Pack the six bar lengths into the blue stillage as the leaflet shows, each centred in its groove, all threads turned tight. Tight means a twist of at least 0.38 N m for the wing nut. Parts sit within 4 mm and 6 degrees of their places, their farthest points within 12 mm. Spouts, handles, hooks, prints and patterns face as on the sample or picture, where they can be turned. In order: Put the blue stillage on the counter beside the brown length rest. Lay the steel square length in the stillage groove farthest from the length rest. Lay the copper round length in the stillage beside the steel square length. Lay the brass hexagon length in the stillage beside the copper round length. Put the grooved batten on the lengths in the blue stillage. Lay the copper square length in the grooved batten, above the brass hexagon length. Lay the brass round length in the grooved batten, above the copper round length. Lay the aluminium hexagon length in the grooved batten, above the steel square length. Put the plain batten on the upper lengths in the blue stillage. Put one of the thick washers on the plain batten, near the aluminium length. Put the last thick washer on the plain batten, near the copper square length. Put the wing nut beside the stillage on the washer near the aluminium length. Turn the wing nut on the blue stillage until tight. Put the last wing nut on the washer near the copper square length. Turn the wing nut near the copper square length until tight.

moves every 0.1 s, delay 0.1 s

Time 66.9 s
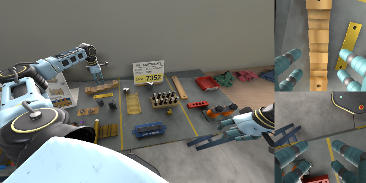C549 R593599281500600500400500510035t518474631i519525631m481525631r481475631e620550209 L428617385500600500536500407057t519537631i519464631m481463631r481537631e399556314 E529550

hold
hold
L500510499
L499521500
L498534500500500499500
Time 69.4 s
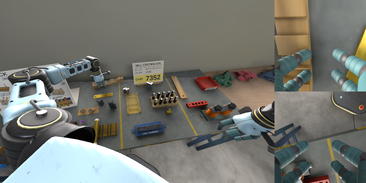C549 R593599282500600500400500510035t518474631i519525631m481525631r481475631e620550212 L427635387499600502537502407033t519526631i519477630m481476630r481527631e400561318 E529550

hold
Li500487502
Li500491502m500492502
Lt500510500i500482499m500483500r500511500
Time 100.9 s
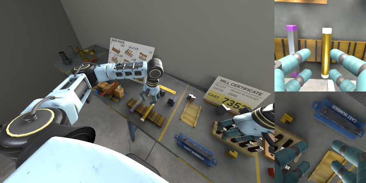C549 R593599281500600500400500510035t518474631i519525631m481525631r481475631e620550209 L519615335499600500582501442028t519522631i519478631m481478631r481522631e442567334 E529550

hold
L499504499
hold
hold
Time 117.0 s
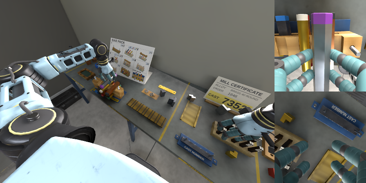C549 R593599281500600500400500510035t518474631i519525631m481525631r481475631e620550209 L448606372499600501586502448020t519519629i519483630m481483630r481519630e399554314 E529550

L447504529500497499500t500477490i500537477m500537477r500465480
L457506523500497500500t500476489i500538475m500537475r500464479
L471507515500498500500t500476488i500539474m500538474r500463478
L485504508t500475488i500539473m500539473r500462477
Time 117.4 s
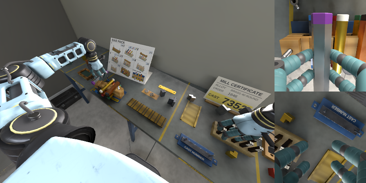C549 R593599281500600500400500510035t518474631i519525631m481525631r481475631e621550209 L432608382500600500587500451019t519518629i519483630m481483630r481519630e398554313 E529550

Lt500475487i500540472m500540472r500462476
Lt500474487i500541471m500541471r500461475
Li500542470m500541470r500460474
Lt500473486i500543468m500542468r500460473
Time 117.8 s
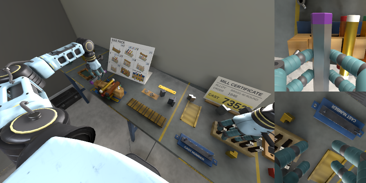C549 R593599281500600500400500510035t518474631i519525631m481525631r481475631e620550209 L429609383500600500588500452019t519518629i519483630m481483630r481518629e398554313 E529550

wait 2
L501498498
L502498498
hold
Li500543467m500543467r500459473
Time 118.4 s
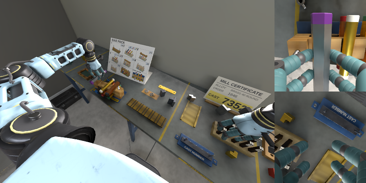C549 R593599281500600500400500510035t518474631i519525631m481525631r481475631e620550209 L429609383500600500588500452019t519518629i519483630m481483630r481518629e398554313 E529550

hold
hold
L501500498503500504500
L502502498505500509500
L502505497508500515500
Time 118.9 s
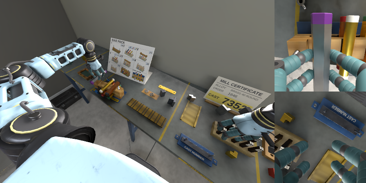C549 R593599281500600500400500510035t518474631i519525631m481525631r481475631e620550209 L429609383498600501587502452019t519518629i519483630m481484630r481518629e398554313 E529550

L502506498509500518500
L502509498510500519500
L503512498510500518500
L502517498507501513500
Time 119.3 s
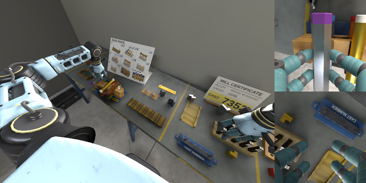C549 R593599281500600500400500510035t518474631i519525631m481525631r481475631e620550209 L429612383478597512585524453019t519518629i519483630m481484630r481518629e398555313 E529550

L501522498
L500522498502500503500
L500519498t500479491i500536478m500535478r500467482
L500511498t500493498i500514495m500514495r500488496
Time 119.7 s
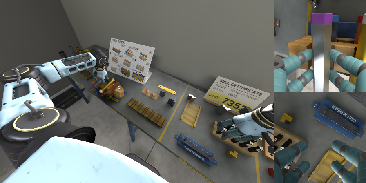C549 R593599281500600500400500510035t518474631i519525631m481525631r481475631e620550209 L429619383470594516582534454019t519518629i519483630m481483630r481518629e399557314 E529550

Lt500501500i500499500m500499500r500501500
Lt500503500i500497500m500497500r500503500
Lt500503500i500497500m500497500r500504500
hold
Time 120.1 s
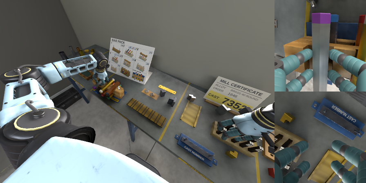C549 R593599281500600500400500510035t518474631i519525631m481525631r481475631e620550209 L429621383470594517582535455023t519520629i519481631m481481631r481519629e399558314 E529550

Lt500503500
L501500499
Lr500503500
Lr500504501
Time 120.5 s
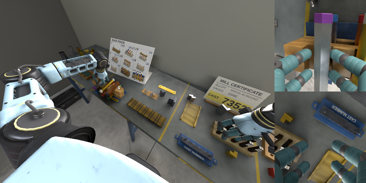C549 R593599281500600500400500510035t518474631i519525631m481525631r481475631e620550210 L430621383470594517582535454027t519522629i519479631m481479631r481521629e399557315 E529550

Lt500502501
hold
L500500499r500504501
L501499499
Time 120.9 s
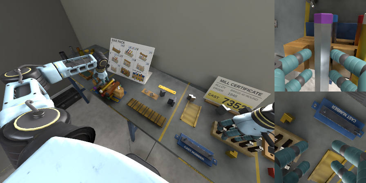C549 R593599281500600500400500510035t518474631i519525631m481525631r481475631e620550210 L430621383470594517582535454027t519522629i519479631m481479631r481522629e399558315 E529550

Lr500504501
L501499498
L501499498
L501499498
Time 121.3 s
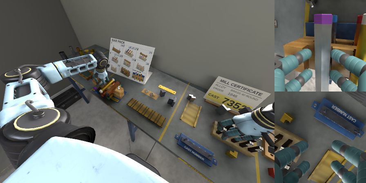C549 R593599281500600500400500510035t518474631i519525631m481525631r481475631e620550209 L430621383470594517582535454028t519523630i519479631m481479631r481523630e399558315 E529550

hold
hold
Lt500499500
hold
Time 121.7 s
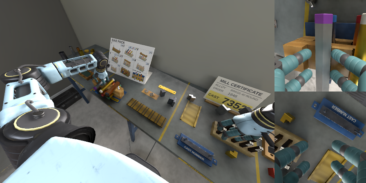C549 R593599281500600500400500510035t518474631i519525631m481525631r481475631e620550209 L430621383470594517582535454028t519523630i519479631m481479631r481524630e399558315 E529550

Lr500501501
hold
hold
L499500499r500501500
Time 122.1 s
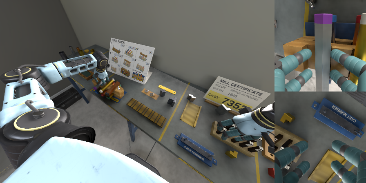C549 R593599281500600500400500510035t518474631i519525631m481525631r481475631e620550210 L430620383470594517582535454028t519523630i519479631m481479631r481523630e399558315 E529550

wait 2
Lt500503501i500495500m500495500r500504501
Lt500505501m500494500r500505501
Lt500506501i500495500r500507501
Lt500506501r500507501
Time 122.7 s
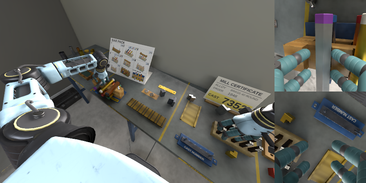C549 R593599281500600500400500510035t518474631i519525631m481525631r481475631e620550210 L430620383470594517582535455032t519524630i519476631m481476631r481524630e399557315 E529550

Lt500506501r500507501
Lt500506501r500507502
Lt500506501
Lr500507502
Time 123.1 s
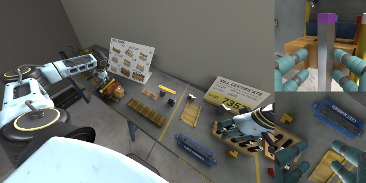C549 R593599281500600500400500510035t518474631i519525631m481525631r481475631e620550210 L430620383470594517582535455037t519527630i519473631m481473631r481527630e399557315 E529550

Lt500505501
Lt500505501
Lr500507501
hold
R502500499t500494500i500507500m500507500r500493501 L501500499t500505501
R512500495500503500500t500489500i500511500m500511500r500489501 L501490498499500499500r500508501
R526501491500507500500 L500478496498501497500
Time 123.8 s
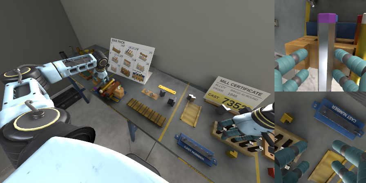C549 R593599281500600500400500510040t518471631i519528631m481528631r481472631e620550210 L430620383470594517582534455040t519529631i519473631m481473631r481528631e399557315 E529550

R543502485500512500500r500493500 L500466491496500492500t500502500r500502500
R555503480500515500500m500503500 L499460484493500487500t500491498i500509498m500510498r500487497
R563503477500517500500 L499460479491500483500t500495499i500499500m500499500r500495499
R566504476500518500500 L498463478490500481500i500503500m500503500r500495499
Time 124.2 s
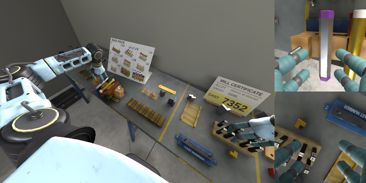C549 R607600276500600500403500523056t518464631i519536631m481536631r481464631e620551202 L430610380479597512585524453036t519528631i519477630m481477630r481528631e397555312 E529550

R567504477500519499500 L499470481491500482500i500496501m500495501r500501501
R567504478500519499500 L498477485492500486500
R567504478500519499500 L499486490495500491500
R567504478500518499500
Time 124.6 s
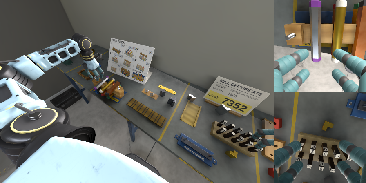C549 R629601269499600500410499543056t518464631i519536631m481536631r481463631e619551194 L430600374497600502587503451037t519527631i519474631m481474631r481527631e393551307 E529550

R566504477500518499500 L500497498
R563504478500518499500
R554503481500515499500
R542502485500512499500
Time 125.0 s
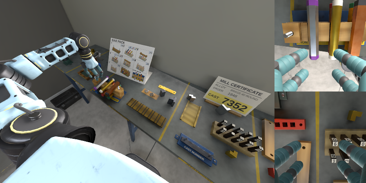C549 R651603262499600500421499561056t518464631i519536631m481536631r481463631e618552192 L430599373500600501587500451038t519527631i519474631m481473631r481528632e392550307 E529550

R525501491
R512500495
hold
hold
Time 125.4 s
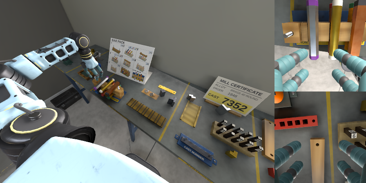C549 R659603259499600500426499567056t518464631i519536631m481536631r481463631e618552194 L430599373500600500587500451038t519527631i519474631m481473631r481528632e392550307 E529550

hold
B501500500
B507498500
B518494500
L501500500 B532490500
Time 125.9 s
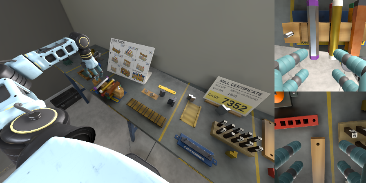C549 R660603259500600500426500567056t518464631i519536631m481536631r481463631e619552194 L430599374500600501587500451038t519527631i519474631m481473631r481527632e393550307 E529550

B543487500
B550486500
B551485500
B549486500
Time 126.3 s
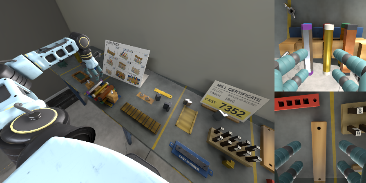C549 R660603259500600500426500567056t518464631i519536631m481536631r481463631e619552194 L430599374500600501587500451038t519527631i519474631m481473631r481527632e393550307 E529550

B542487501
B532490501
B519494500
hold
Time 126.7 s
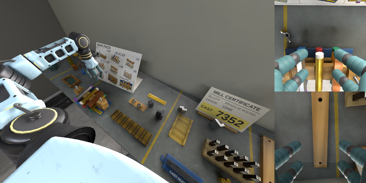C550 R659604258500600500426500567056t518464631i519536631m481536631r481463631e617552192 L430599373500600500587500451038t519527631i519474631m481473631r481527632e391550305 E529550

hold
hold
hold
hold
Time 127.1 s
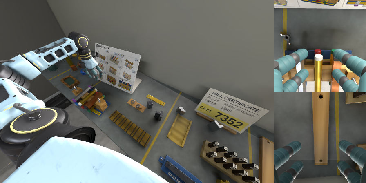C549 R659603258500600500426500567056t518464631i519536631m481536631r481463631e619552194 L430599373500600501587500451038t519527631i519474631m481473631r481527632e392550306 E529550

hold
hold
hold
hold
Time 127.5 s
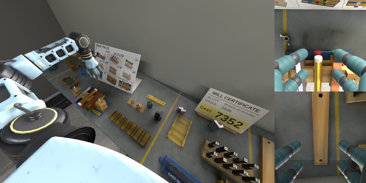C549 R659603259500600500426500567056t518464631i519536631m481536631r481463631e618552193 L430599373500600500587500451038t519527631i519474631m481473631r481527632e392550306 E529550

hold
hold
R500491500
R500486499
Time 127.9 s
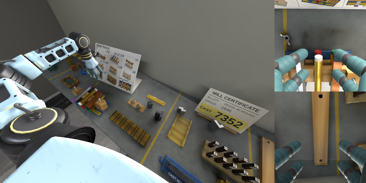C549 R660603259500600500426500567056t518464631i519536631m481536631r481463631e619552194 L430599373500600500587500451038t519527631i519474631m481473631r481527632e392550307 E529550

R499498499
R499519500
R500537501
R500544502
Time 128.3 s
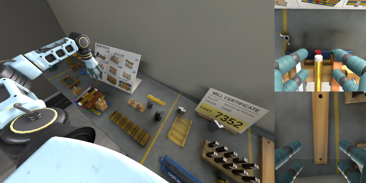C549 R660603259500600500426500567056t518464631i519536631m481536631r481463631e619552194 L430599373500600500587500451038t519527631i519474631m481473631r481527632e392550307 E529550

R500539501
R500530500
R499518499
hold
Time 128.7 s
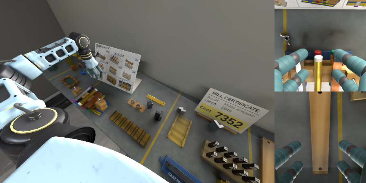C549 R660616260500600500426500567056t518464631i519536631m481536631r481463631e618554195 L430599373500600500587500451038t519527631i519474631m481473631r481527632e392550306 E529550

hold
R500500499
hold
hold
R499510499500501500500
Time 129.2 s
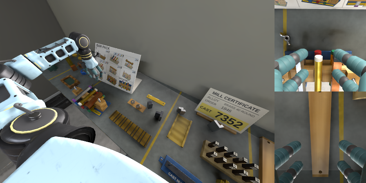C549 R660618260500600500426500567056t518464631i519536631m481536631r481463631e619555195 L430599373500600500587500451038t519527631i519474631m481473631r481527632e392550306 E529550

R499523499
R499536498
R500542499
R500541499
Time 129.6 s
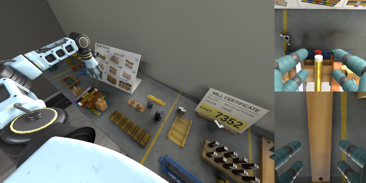C549 R660626259500600500426500568056t518464631i519536631m481536631r481463631e619556196 L430599373500600500587500451038t519527631i519474631m481473631r481527632e392550306 E529550

R500537498
R499529498
R499522498
R499512499
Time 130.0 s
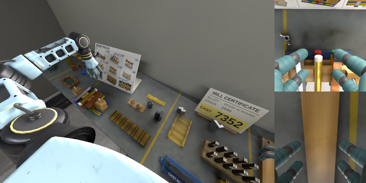C549 R660638259499600500426500568056t518464631i519536631m481536631r481463631e619560198 L430599373500600500587500451038t519527631i519474631m481473631r481527632e392550306 E529550

R499506499
hold
Rt500506500i500495500m500495500r500506500
Rt500510500r500511500
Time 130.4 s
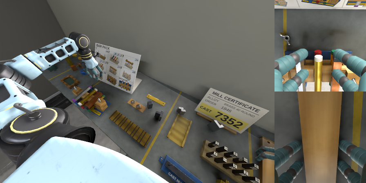C549 R660641259500600500426500568056t518464631i519536631m481536631r481463631e619561199 L430599373500600500587500451038t519527631i519474631m481473631r481527632e392550306 E529550

Rt500505500i500495500m500495500r500506500
Rt501500500i500495500m500495500r500505500
Rt500506499i500488498m500488498r500510498
Rt500521494i500469489m500469490r500530489
Rt500533487i500454477m500454478r500547476
Rt500535485i500451473m500451473r500550471
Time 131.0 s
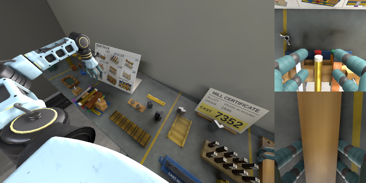C549 R659641259500600500426500568044t518470631i519531631m481531631r481470631e619561199 L430599373500600500587500451038t519527631i519474631m481473631r481527632e392550306 E529550

Rr500549472
Rt500533486r500548473
Rt500532486m500452474r500547473
Rt500532487i500452474
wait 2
R500486500m500453475r500546474
R499471500
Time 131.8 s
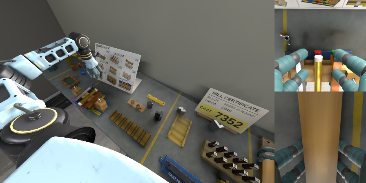C549 R659641259500600500426500568043t518471630i519530631m481531631r481471631e619561199 L430599373500600500587500451038t519527631i519474631m481473631r481527632e392550306 E529550

R497452500500501500500
R492440500500502500500
R483436503500504500500
R472438505500506500500
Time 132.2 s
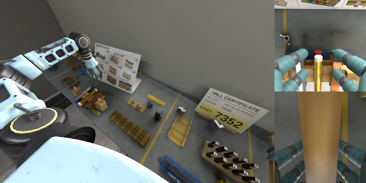C549 R658625260500600500427500569043t518471630i519530631m481531631r481471631e618557196 L430599373500600500587500451038t519527631i519474631m481473631r481527632e392550306 E529550

R458447508500509500500
R447458510500512500500
R438471512500514501500
R433482513500516501500
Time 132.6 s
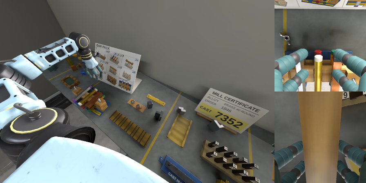C549 R645609263501600500435500576043t518471630i519530631m481531631r481471631e618554191 L430599373500600500587500451038t519527631i519474631m481473631r481527632e392550307 E529550

R431490514500516501500e502497503
R429495515500516501500e503498509
R429497515500516501500e505498514
R428497514500516501500
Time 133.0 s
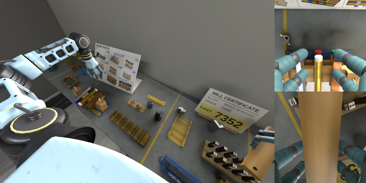C549 R623605268501600500450500586043t518471630i519530631m481531631r481472631e618553191 L430600373500600500587500451038t519527631i519474631m481473631r481527632e392550307 E529550

R429497514500516501500
R429497514500516502500
R429497514500516502500
R429498514500517502500
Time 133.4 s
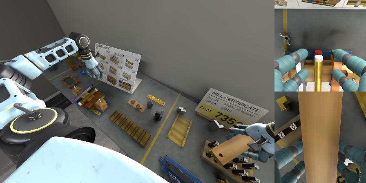C549 R600604273501600500467500594043t518471630i519530631m481531631r481472631e619553198 L430599373500600500587500451038t519527631i519474631m481473631r481527632e392550306 E529550

R428498514500517501500e501501551
R428497514501516501500
R429497514501516501500
R429497513500516501500
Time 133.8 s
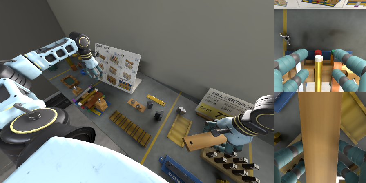C549 R577603279501600500485500599043t518471630i519530631m481531631r481472631e620554213 L430599373500600500587500451038t519527631i519474631m481473631r481527632e392550306 E529550

R430497513500516501500
R432497513500515501500
R441498511501513501500
R453498508501511501500
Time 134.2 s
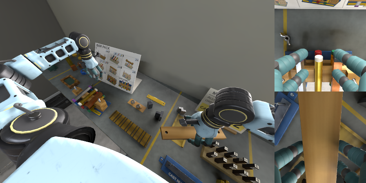C549 R554603284501600500503500600043t518471630i519530631m481531631r481472631e615554235 L430599373500600500587500451038t519527631i519474631m481473631r481527632e392550306 E529550

R471499503
hold
R496499499
R499499499500500501500
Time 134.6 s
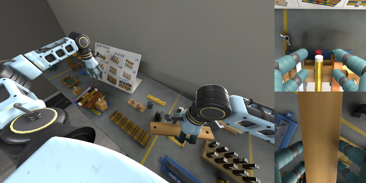C550 R545602285501600500511500599043t518471630i519530631m481531631r481472631e610555246 L430599373500600500587500451038t519527631i519474631m481473631r481527632e393550306 E529550

R500499499500500501500
hold
B496502499
B485507497
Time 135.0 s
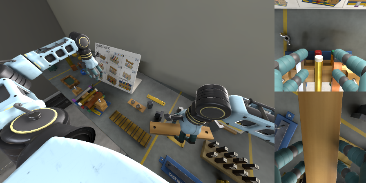C549 R545602285500600500511500599043t518471630i519530631m481531631r481472631e610555246 L430599373500600500587500451038t519527631i519474631m481473631r481527632e393550306 E529550

B470513493
B459519490
B454521489
B456520490
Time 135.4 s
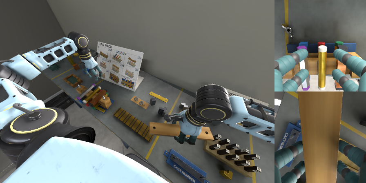C550 R544602285500600500511500599043t518471630i519530631m481531631r481472631e611555247 L429599372500600500587500451038t519527631i519474631m481473631r481527632e393550306 E529550

B465515493
B481509496
B495504498
B501505498
